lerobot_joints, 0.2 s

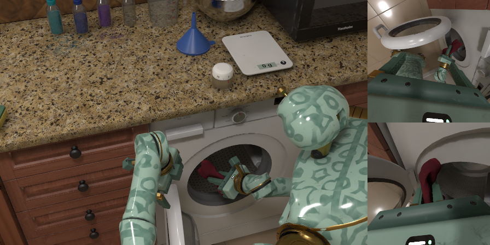R joints 19 15 -37 124 -19 -83 66, 552 -164 574, 86 -20 -48, -11 -97 21, 16. L joints 122 39 -81 106 -103 102 -134, 561 97 806, -7 -32 -94, 17 -94 31, 110. Torso joints 48. Camera 141 804 1803, 35 -64 -68, -88 -48 0
{"right_j1.pos": 18.6, "right_j2.pos": 15.5, "right_j3.pos": -37.5, "right_j4.pos": 124.1, "right_j5.pos": -18.7, "right_j6.pos": -83.4, "right_j7.pos": 66.4, "right_grip.pos": 15, "left_j1.pos": 122.3, "left_j2.pos": 38.9, "left_j3.pos": -81.2, "left_j4.pos": 105.8, "left_j5.pos": -103.5, "left_j6.pos": 101.7, "left_j7.pos": -133.9, "left_grip.pos": 100, "t1.pos": 47.5}

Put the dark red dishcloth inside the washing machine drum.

{"right_j1.pos": 16.6, "right_j2.pos": 15.7, "right_j3.pos": -38.3, "right_j4.pos": 115.5, "right_j5.pos": -25.5, "right_j6.pos": -80.1, "right_j7.pos": 72.9, "right_grip.pos": 8, "left_j1.pos": 118.8, "left_j2.pos": 38.6, "left_j3.pos": -82.6, "left_j4.pos": 103.7, "left_j5.pos": -105.5, "left_j6.pos": 98.0, "left_j7.pos": -134.0, "left_grip.pos": 100, "t1.pos": 48.1}
